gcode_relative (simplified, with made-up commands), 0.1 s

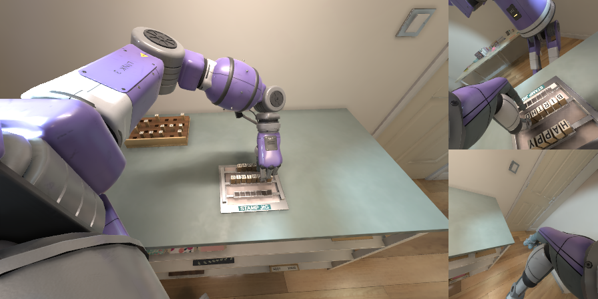R 441 -261 317, 0 0 -100, 100 0 0, 96, tips 15 -12 123, 21 106 124, 4 106 125, -13 107 122. L 446 208 68, 0 0 -100, 63 77 0, 10, tips 15 -29 124, 15 -65 125, 6 -43 72, -10 -41 64. Base. Head 46 47. Camera 144 57 525, 47 49 -74, 72 -69 0

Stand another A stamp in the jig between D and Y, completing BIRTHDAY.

T2 G91 G1 X-1.7 Y9.3 Z7.0 A0.0 B0.0 C3.8 S9.9
T2 M100 (ring) 0.0 1.0 1.3
